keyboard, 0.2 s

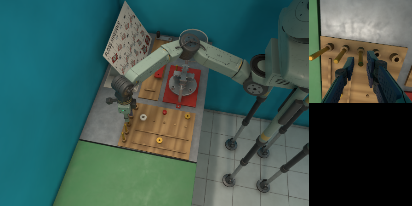R -131 1109 630, 0 100 0, 8 0 100, 25. Base. Camera 2009, 0 84 54, 100 0 0

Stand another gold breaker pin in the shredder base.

> f3
